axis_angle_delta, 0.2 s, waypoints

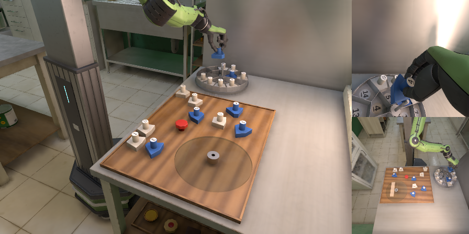R 420 -447 172, 21 -13 -97, 86 -45 25, 15, tips 15 31 124, 24 62 125, 7 62 125, -11 43 56. Base. Camera -652 -1021 568, 65 51 -56, 62 -79 -1

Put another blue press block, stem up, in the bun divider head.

position: 0.4 0.9 -0.5; rotation: 0.35 0.22 -0.91 2.7; gripper: 0.1; thumb: 0.1 1.6 -0.5; index: -0.2 -0.8 -0.3; middle: 0.0 -0.8 -0.3; ring: 0.0 0.0 0.0
base: 0.0 0.0 0.0
